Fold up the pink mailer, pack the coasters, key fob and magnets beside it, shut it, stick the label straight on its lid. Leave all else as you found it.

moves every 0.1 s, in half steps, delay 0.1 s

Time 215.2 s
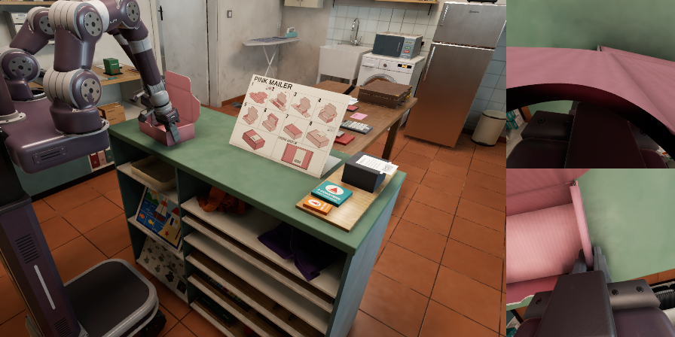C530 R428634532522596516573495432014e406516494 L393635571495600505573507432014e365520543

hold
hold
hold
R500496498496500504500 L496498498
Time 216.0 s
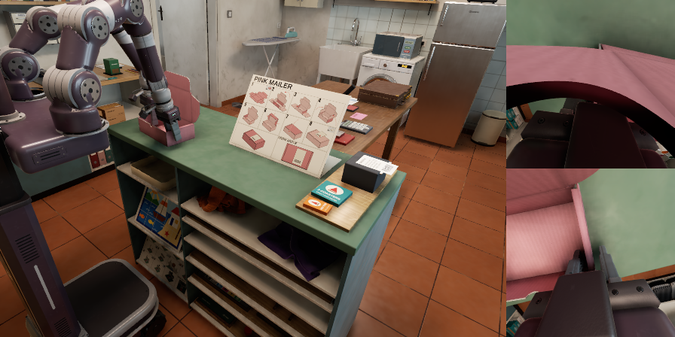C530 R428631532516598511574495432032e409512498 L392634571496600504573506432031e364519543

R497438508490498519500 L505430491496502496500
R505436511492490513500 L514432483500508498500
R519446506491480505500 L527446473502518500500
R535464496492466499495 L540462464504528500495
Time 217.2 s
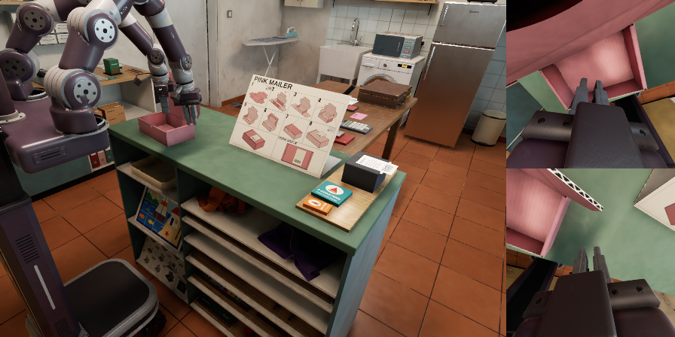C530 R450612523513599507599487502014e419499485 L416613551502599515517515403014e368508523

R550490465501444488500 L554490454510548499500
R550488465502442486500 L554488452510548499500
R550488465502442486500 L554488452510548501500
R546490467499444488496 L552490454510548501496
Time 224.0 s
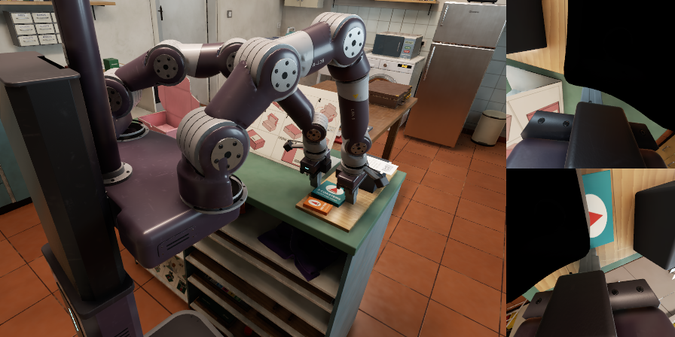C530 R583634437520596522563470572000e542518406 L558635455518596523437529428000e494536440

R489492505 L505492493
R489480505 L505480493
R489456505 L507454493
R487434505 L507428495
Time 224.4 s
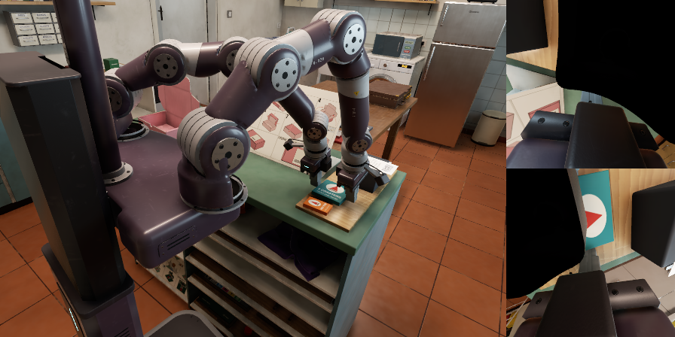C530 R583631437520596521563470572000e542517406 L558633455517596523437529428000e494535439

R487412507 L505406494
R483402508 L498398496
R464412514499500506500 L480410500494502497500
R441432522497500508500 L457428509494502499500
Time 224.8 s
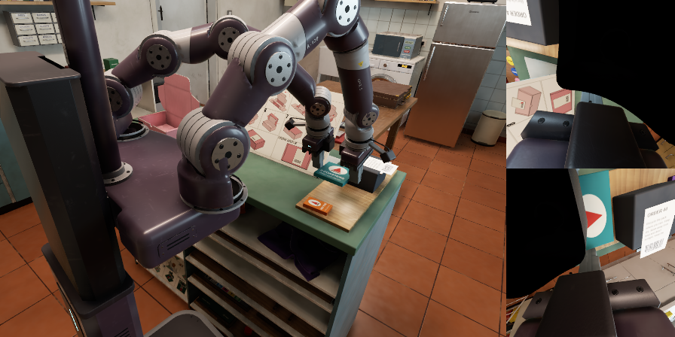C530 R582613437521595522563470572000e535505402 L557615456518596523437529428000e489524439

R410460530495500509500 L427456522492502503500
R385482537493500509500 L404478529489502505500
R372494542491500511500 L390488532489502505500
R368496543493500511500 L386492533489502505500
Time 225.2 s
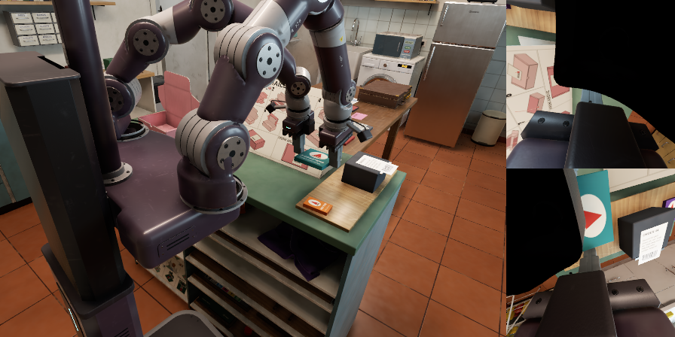C530 R564606443517597517565476572000e524497403 L539608462514597518435523427000e479510443

R368496541493500511500 L386494533489502507500
R369496539493500511500 L386494533489502507500
R370496542492502513500 L386494533491502507500
R370496542492502513500 L385494535491502507500
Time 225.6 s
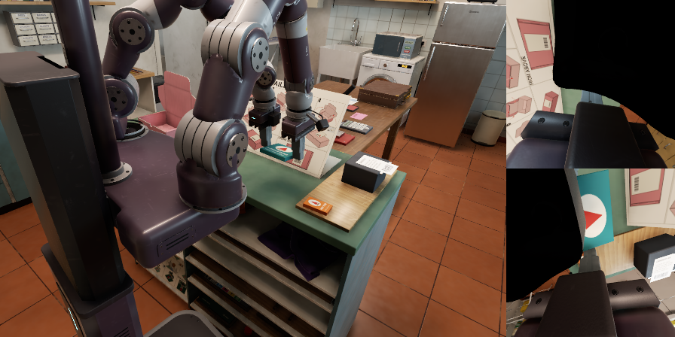C530 R538606451511599510567485573000e511494409 L514608470509599511433514427000e466499449

R370496544495500511500 L385496535489502507500
R372496542495500511500 L386496533489502507500
R377496540495502511500 L388496532491502507500
R387496537495502511500 L398496529493502507500
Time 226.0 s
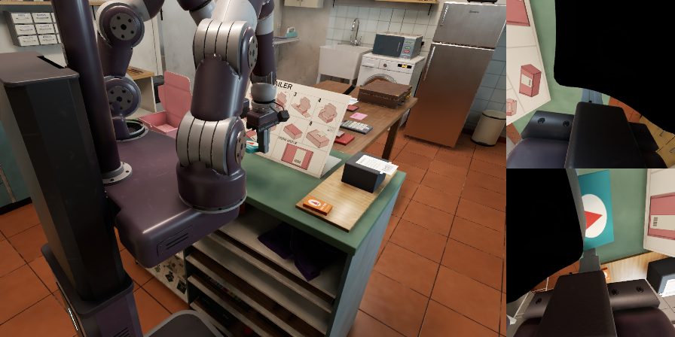C530 R512606459506600503568494573000e499494415 L489607478504600504432506427000e453493455

R412496530 L421496521493502507500
R439496523501500508500 L450496512
R466498512 L478498501
L496498496
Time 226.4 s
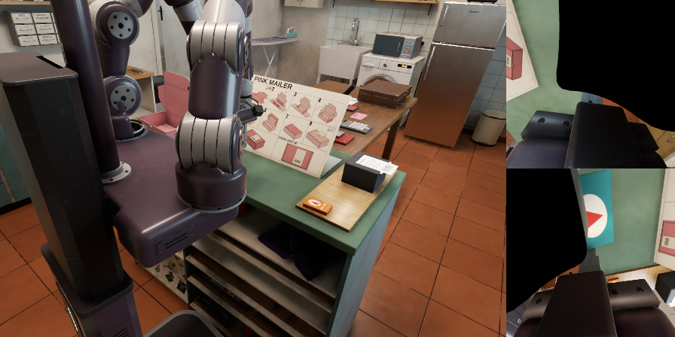C530 R496606464502600499569500572000e492496419 L473607483500600501431501428000e445491458

hold
hold
hold
hold
B500502500
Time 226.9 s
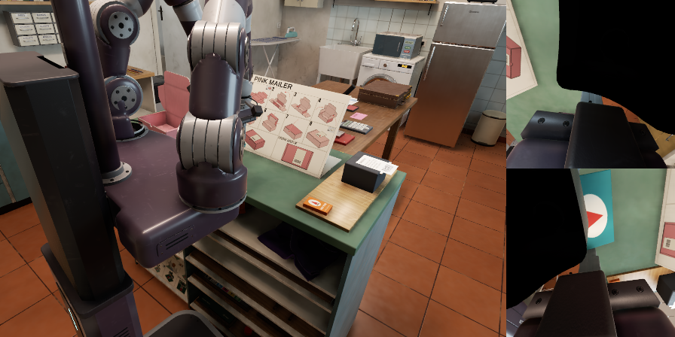C530 R496606464501600499569500572000e491496419 L473607483499600501431500428000e444491458

B500504500
L503498494 B499506500
B499507500
B499508500
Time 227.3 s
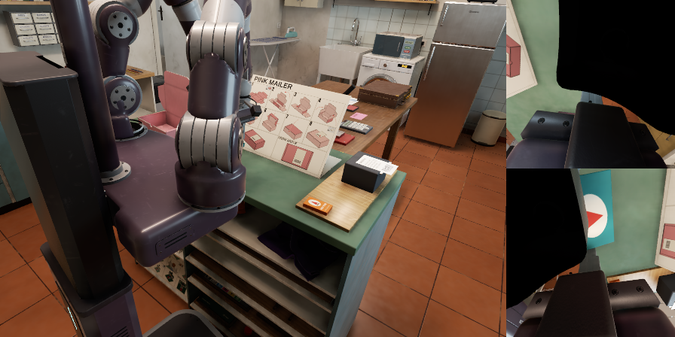C530 R495606465501600499569500572000e490496420 L472607484499600501431500428000e443491459

B499509500
B499509500
B499510500
B499510500
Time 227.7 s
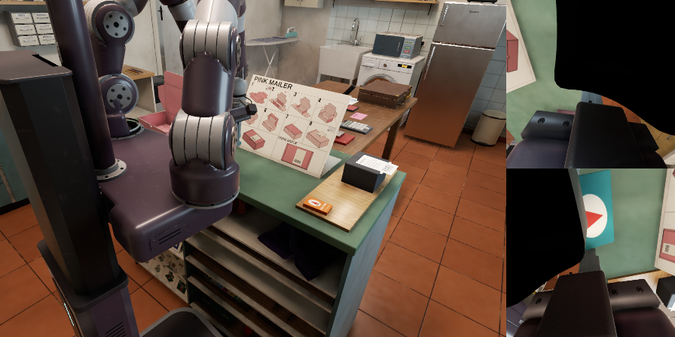C530 R492606467501600499569500572000e487496422 L469607487499600501431500428000e440491461

B499511500
B499510500
B499509500
B499509500
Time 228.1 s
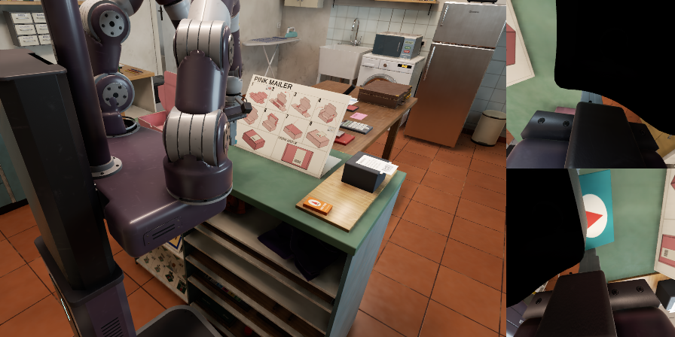C530 R488606470501600499569500572000e484496425 L465607489499600501431500428000e437491464

B499508500
B499506500
B499505500
hold
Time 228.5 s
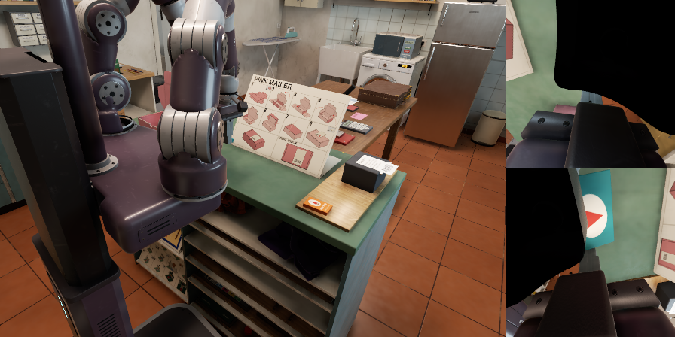C530 R485606472501600499569500572000e481496427 L463607491500600501431500428000e434491466

B500501500
hold
B500501500
B500502500
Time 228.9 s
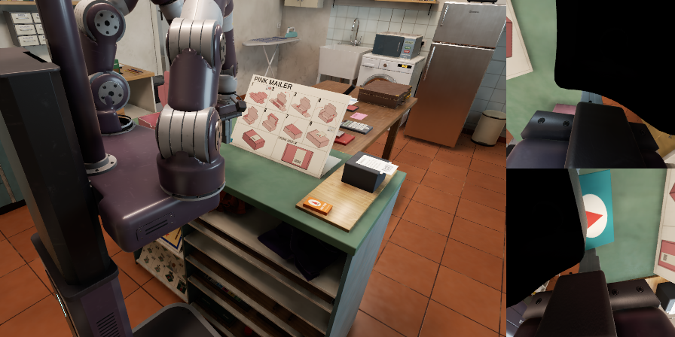C530 R485606472501600499569500572000e480496427 L462607492499600501431500428000e433491466

B500503500
B499504500
B499505500
B499506500
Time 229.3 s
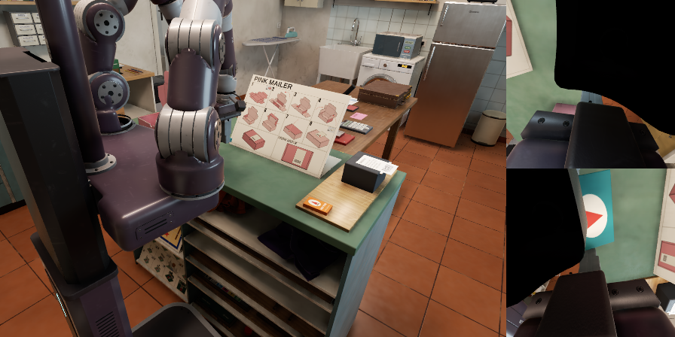C530 R484606473501600499569500572000e479496428 L461607492499600501431500428000e432491467

B500507501
B499508501
B499508500
B499508500
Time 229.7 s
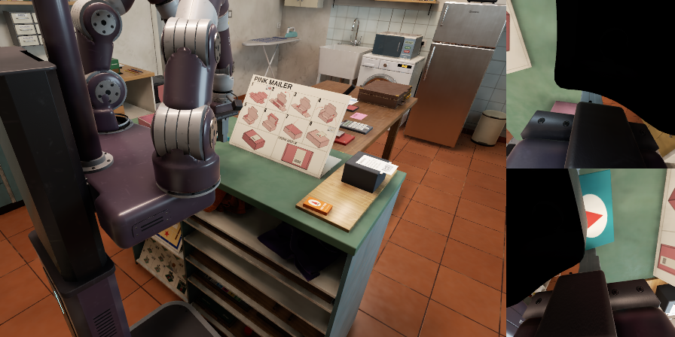C530 R482606475501600499569500573000e477496430 L459607494499600501431500428000e430491469

B499509500
B499510500
B499511500
B499511500
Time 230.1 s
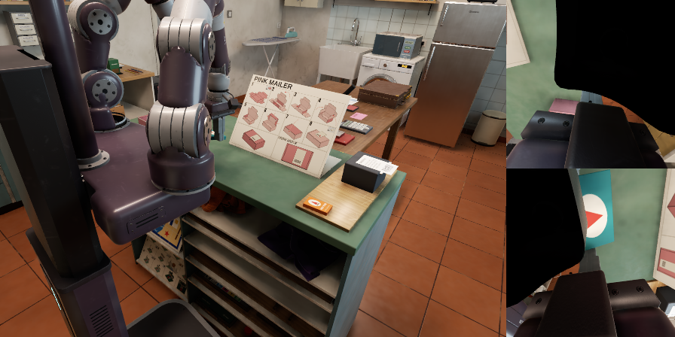C530 R479606477501600499569500573000e474496432 L456607496499600501431500428000e427491471

B499511500
B499510500
B499511500
B499511500
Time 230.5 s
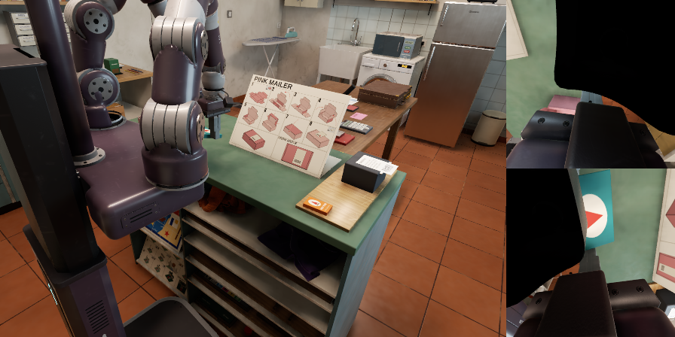C530 R475606480501600499569500573000e470496435 L452607500499600501431500428000e423491474

B498511500
B498510500
B499510500
B499509500
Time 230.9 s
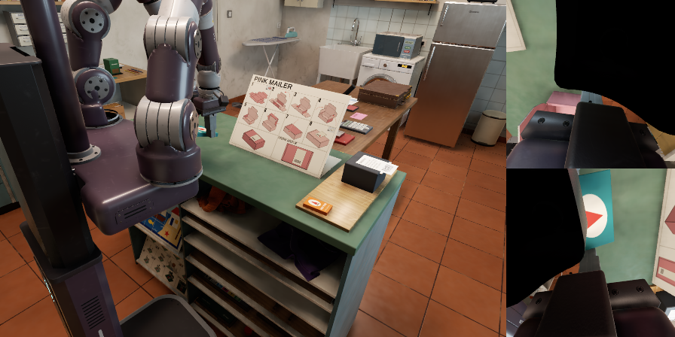C530 R471606483501600499569500573000e466496438 L448607502499600501431500428000e419491476

B499509500
B499508500
B499508500
B499507500
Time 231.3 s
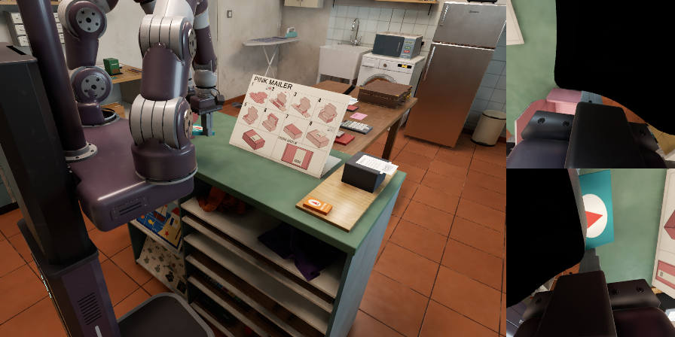C530 R468606485501600499569500573000e463497440 L445607505499600501431500428000e416491479

B500506500
B500505501
R497496506 B500505500
B499504500
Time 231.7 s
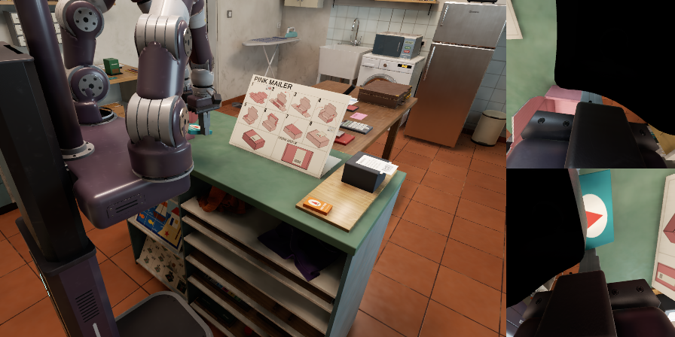C530 R466606487501600499569500573000e461496442 L443607506499600501431500428000e414491481

hold
hold
B500501500
hold
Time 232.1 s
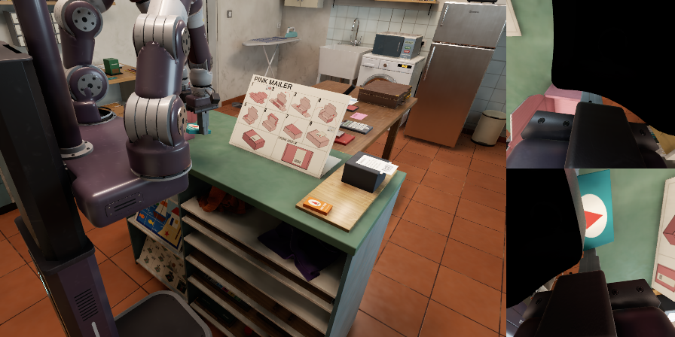C530 R465606488501600499569500573000e460497442 L442607507500600501431500428000e413491481

B500502500
B500504500
B499506500
B499507500
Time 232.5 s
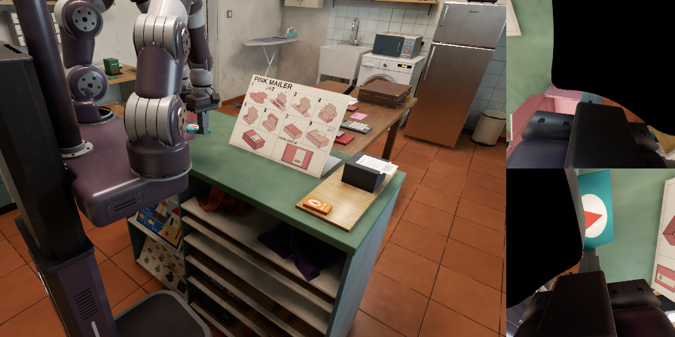C530 R464606488501600499569500573000e460497443 L441607507499600501431500428000e413491482

B499508500
B499509500
B499510500
B499510500
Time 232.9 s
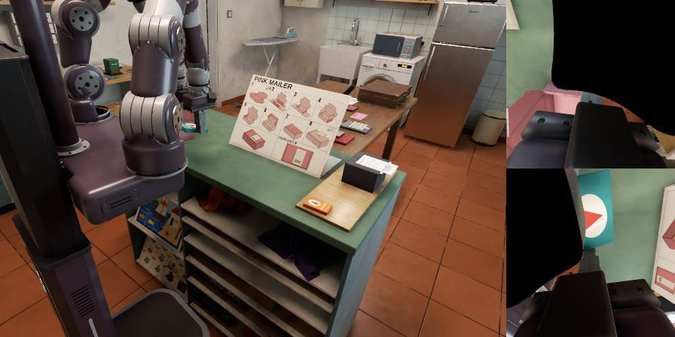C530 R461606490501600499569500573000e457497445 L438607509499600501431500428000e410491484

B499511500
B499511500
B499510500
B499509500
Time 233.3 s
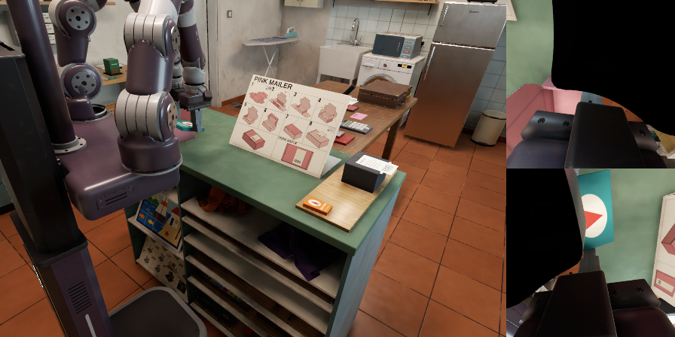C530 R458606493501600499569500573000e453497448 L435607512499600501431500428000e406491487

B499508500
B499507500
B499506500
B500505500
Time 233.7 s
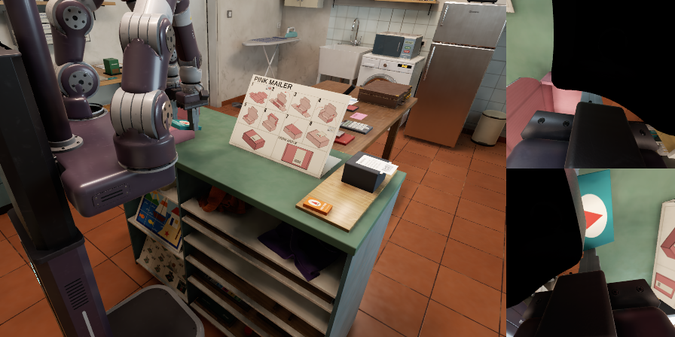C530 R455606495501600499569500573000e450497450 L432607514499600501431500428000e403491489

B500503501
hold
B500501500
hold
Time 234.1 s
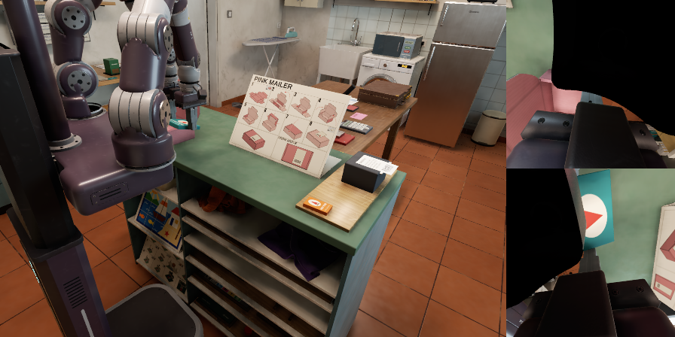C530 R454606496501600499569500573000e449497451 L430607516499600501431500428000e402491490

B499502500
B499503500
B500504500
B500504500
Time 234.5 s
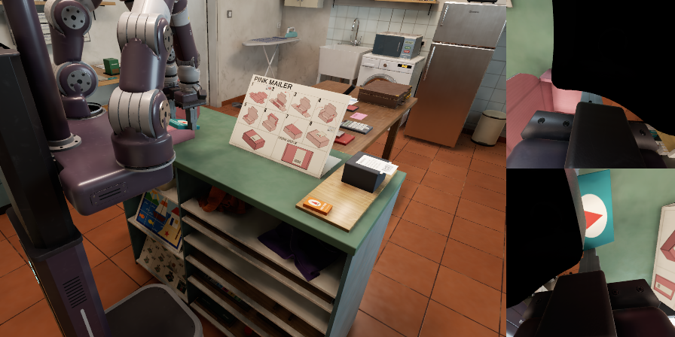C530 R453606496501600499569500573000e448497451 L430607516499600501431500428000e401491490

B499505500
B499506500
B499507500
B499508500
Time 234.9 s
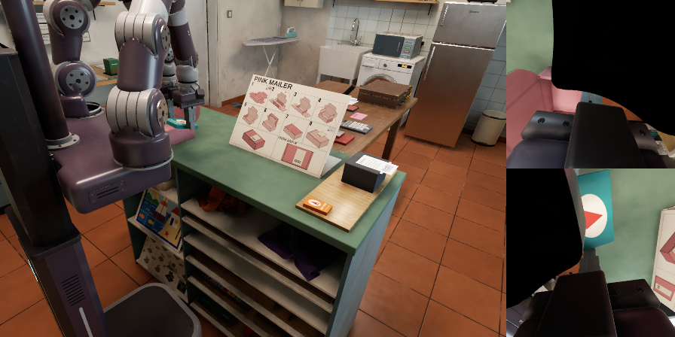C530 R451606498501600499569500573000e447497453 L428607517499600501431500428000e400491491

B499508500
B499509500
B499509500
B499510500
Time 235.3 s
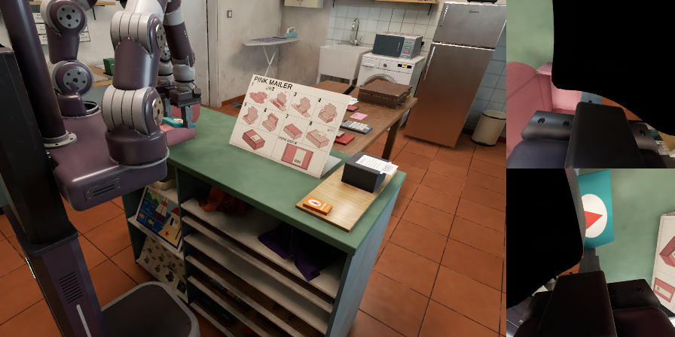C530 R448606500501600499569500573000e444497455 L425607519499600501431500428000e397491493

B499510500
B499510500
B499510500
B499511500
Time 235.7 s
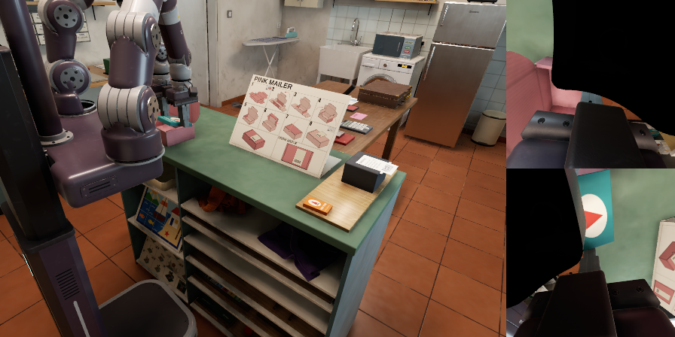C530 R445606502501600499569500573000e440497457 L422607521499600501431500428000e393491496

B499511500
B499511500
B499511501
B499511501
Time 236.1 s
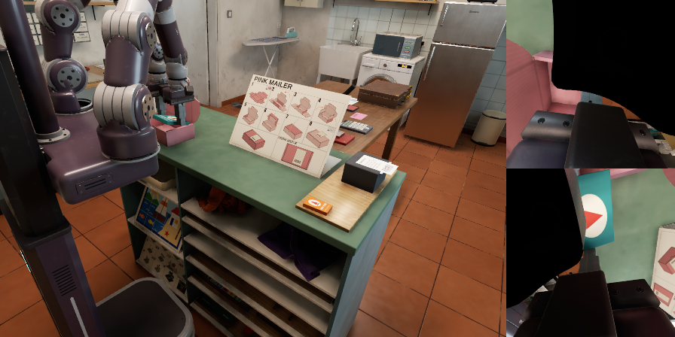C530 R441606505501600499569500573000e437497460 L418607525499600501431500428000e390491499

B499510500
B499510500
B499510500
B499510500
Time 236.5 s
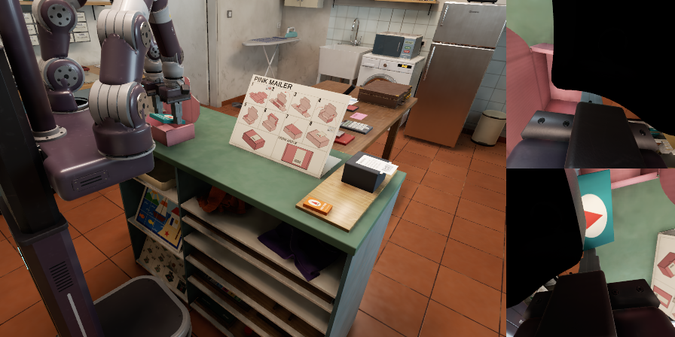C530 R438606508501600499569500573000e433497463 L414607527499600501431500428000e386491502

B499509500
B499508500
B499508500
B499507500
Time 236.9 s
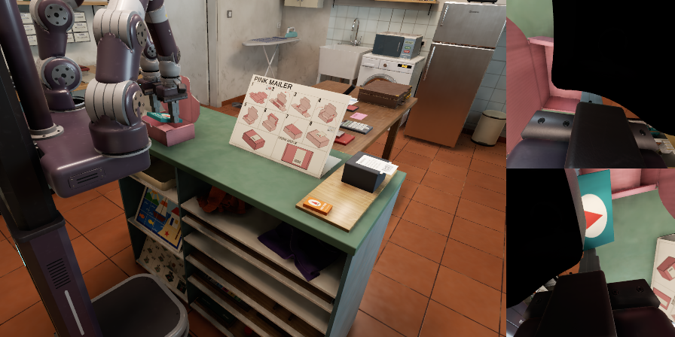C530 R434606511501600499569500573000e430497466 L411607530499600501431500428000e383491504

B499506500
B499505500
B499505500
B500504500
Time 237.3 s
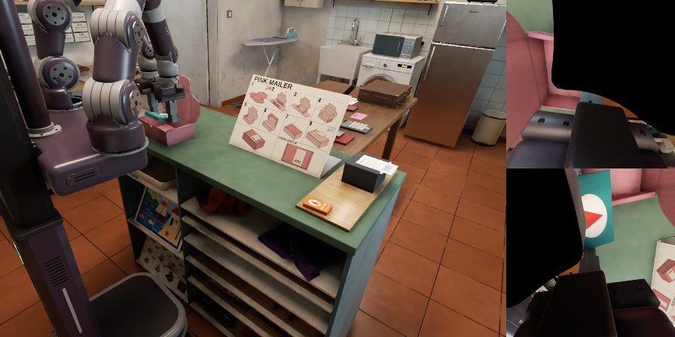C530 R432606512501600499569500573000e428497467 L409607531499600501431500428000e381491506

B500503500
B500502500
hold
B500501500
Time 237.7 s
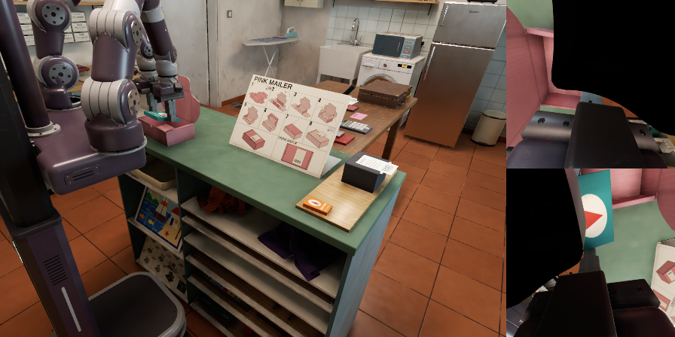C530 R431606513501600499569500573000e427497468 L408607532499600501431500428000e380491507

hold
B499502500
B499504500
B500505500
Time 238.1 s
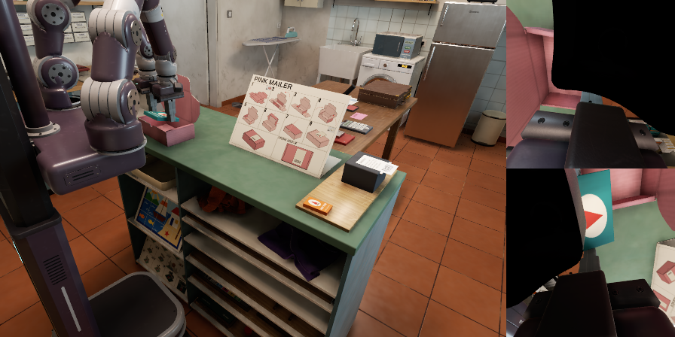C530 R431606513501600499569500573000e426497468 L408607533499600501431500428000e379491507

B500506500
B499508500
B499509500
B499509500
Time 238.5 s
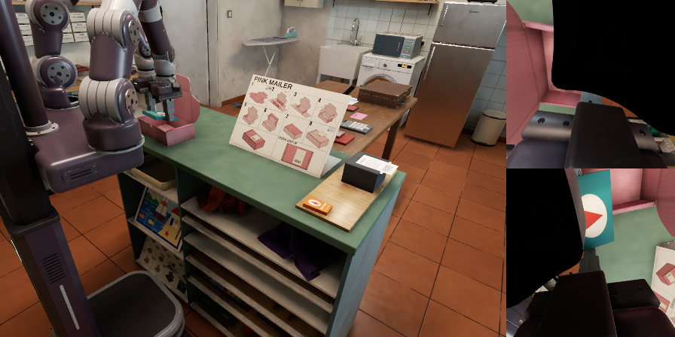C530 R429606515501600499569500573000e424497470 L406607534499600501431500428000e377491508

B499509500
B499510500
B499511501
B498511501
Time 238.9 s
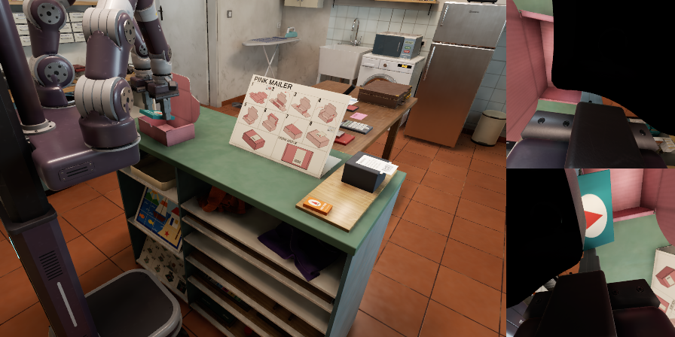C530 R425606517501600499569500573000e421497472 L402607537499600501431500428000e374491511

B498510500
B499510500
B499509500
B499509500
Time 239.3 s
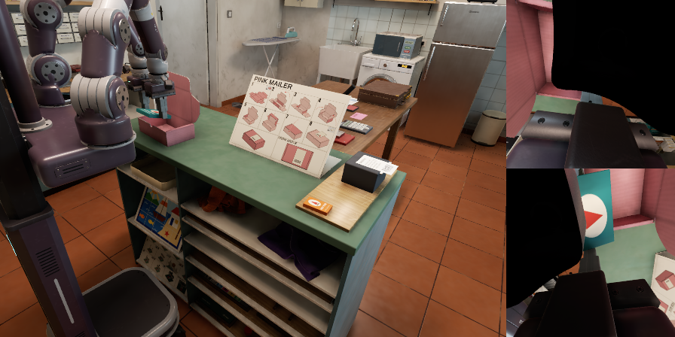C530 R421606520501600499568500573000e417497475 L398607539500600501431500427000e370491514

B499508500
B500507500
B500505500
B499504500
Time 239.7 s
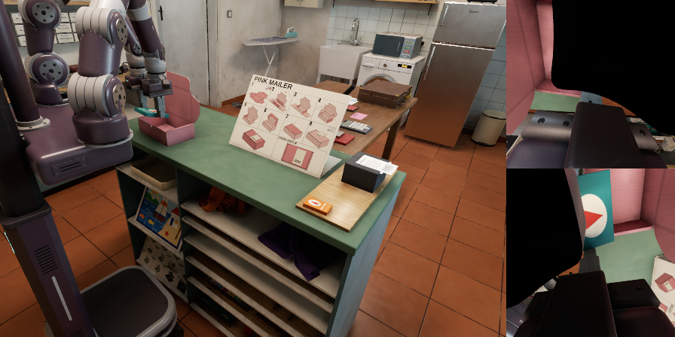C530 R419606522501600499568500573000e414497477 L396607541499600501431500427000e367491516

B499503500
hold
B500503500
B499509500
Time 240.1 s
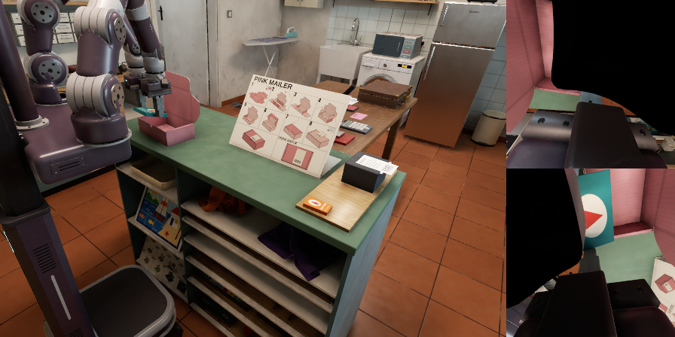C530 R418606523501600499568500573000e413497478 L394607542499600501431500427000e366491516

B499513500
hold
hold
hold
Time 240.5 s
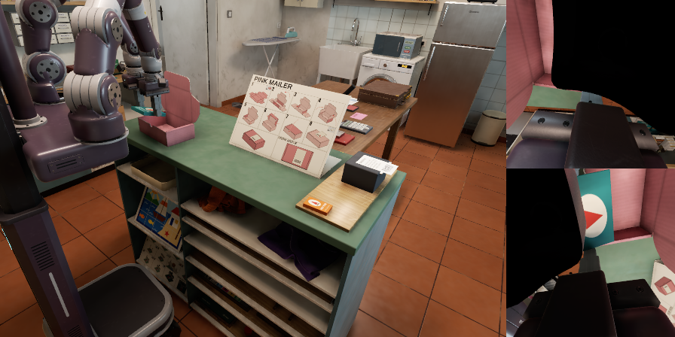C530 R415606525501600499568500573000e410497480 L392607544499600501431500427000e363491519

hold
hold
hold
hold
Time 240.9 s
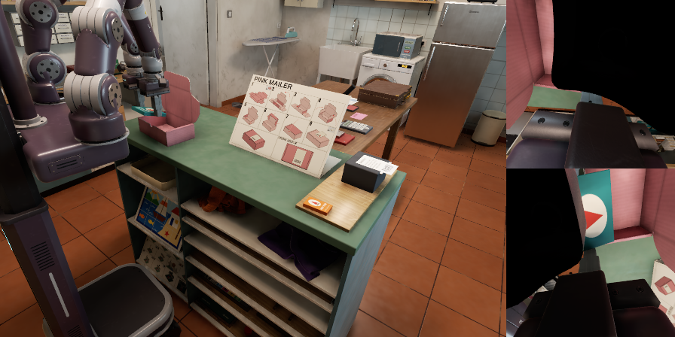C530 R415606525501600499568500573000e410497480 L392607544499600501431500427000e363491519

hold
hold
hold
R502498518 L511500507
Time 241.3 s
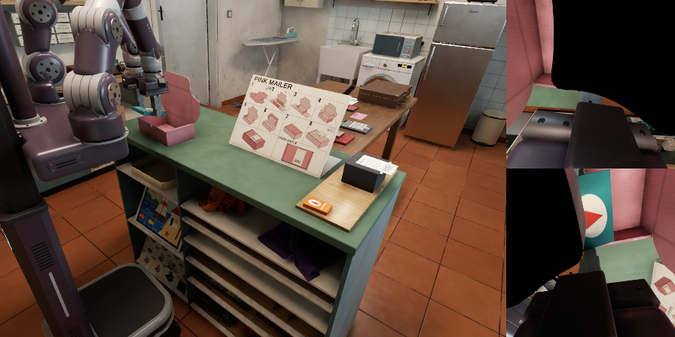C530 R415606525501600499568500573000e410497480 L392607545499600501431500427000e363491519

R508502535 L517504524
R520508557 L529510546498498498500
R530516574504498502500 L537516561
R528534572 L538534559
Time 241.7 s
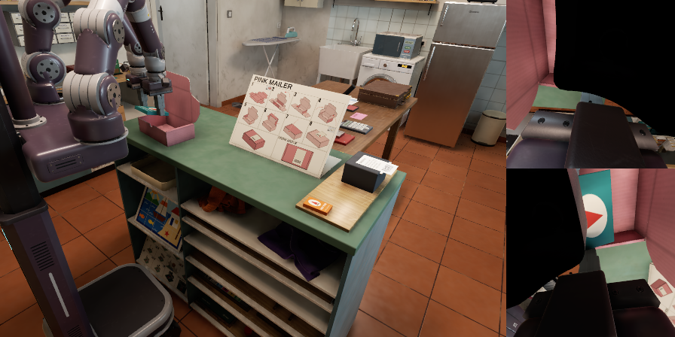C530 R418607531501600499568500573000e412500484 L394608550499600501432500427000e366493523

R523552559 L531554548
R512574536 L521574525500498498500
R502586516 L511588507
R497584508 L506586497
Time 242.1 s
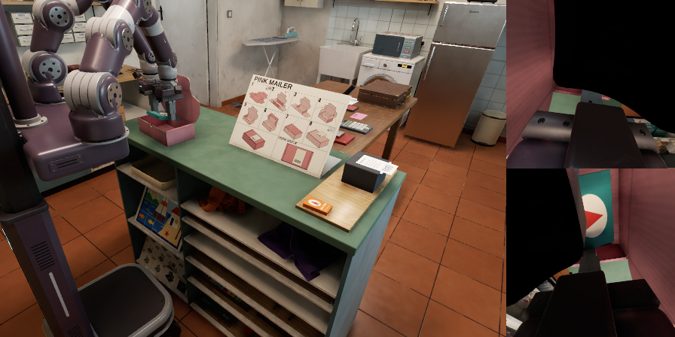C530 R424618543500600498568501574000e416512495 L400620562499600500432499426000e374503534

R495572506504500500500 L505574494
R495548506 L505550494
R495528506 L505530494
R498512504 L503514494
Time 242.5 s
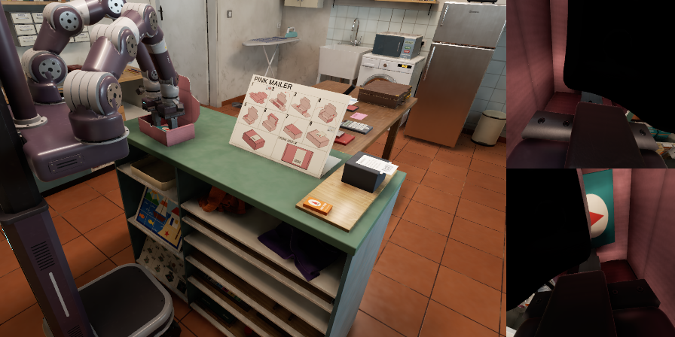C530 R424634543500600498568501574000e417523501 L401635562499600500432500426000e380515540

R500502502 L500504496
R502498498 L498500500
R507498493 L494500503
R509498491 L491498505
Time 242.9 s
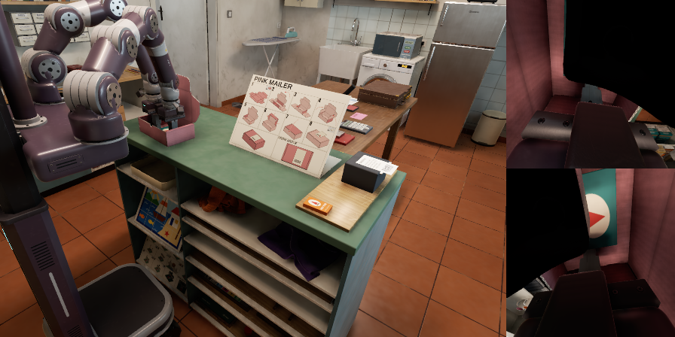C530 R424636543500600500568500574000e417524502 L400638562499600501432500426000e380516541

R507498491 L492498503
L496498502
hold
hold
